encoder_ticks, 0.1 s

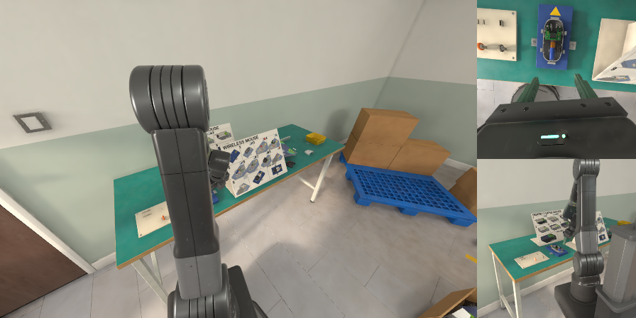R joints 12 25 105 18 36 -49, 471 -109 125, 30 12 -95, 40 -92 1, 72. Torso joints 408. Base. Head -20 34. Camera -87 -29 687, 77 -29 -57, -34 -94 0
2186,2327,3242,2253,2462,1493,72,408,0,0,2048,1818,2440

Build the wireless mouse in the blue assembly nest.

2187,2327,3242,2253,2462,1492,72,408,3,-23,2048,1818,2440
